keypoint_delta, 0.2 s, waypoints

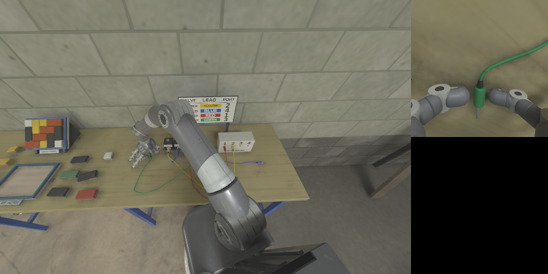R -399 828 551, -13 99 5, -78 -7 -62, 24, tips 0 -25 157, 30 125 157, 0 22 160, -30 124 157. Base. Camera 833, 0 75 66, 100 0 0

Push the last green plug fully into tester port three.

R500508500495500497505500503t500501501i500500500m500495500r500500500 B500500500
